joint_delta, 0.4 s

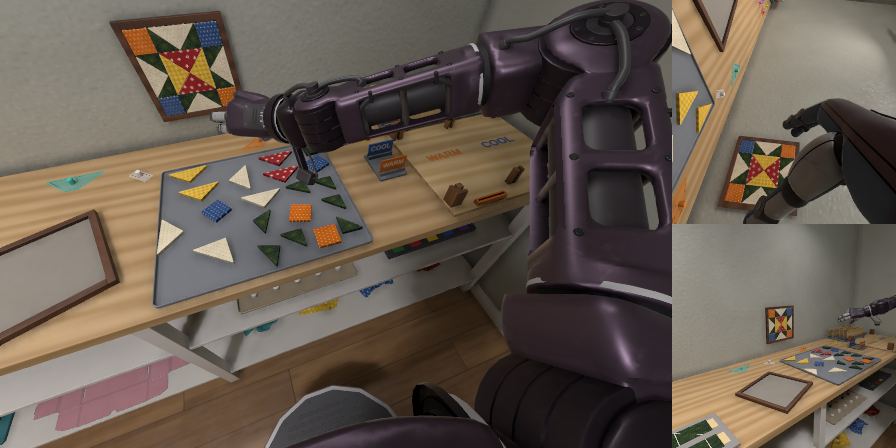R joints 115 37 -116 115 19 -32 39, 576 -3 255, 83 0 -56, 16 95 25, 81, tips 13 -11 103, 20 89 104, 5 90 105, -9 34 55, -18 32 50. Torso joints 624. Base. Head -17 52. Camera 123 -24 518, 59 -18 -78, -29 -96 0

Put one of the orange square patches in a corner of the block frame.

R464539495559714284818500t500500500i500500500m500500500r500500500l500500500
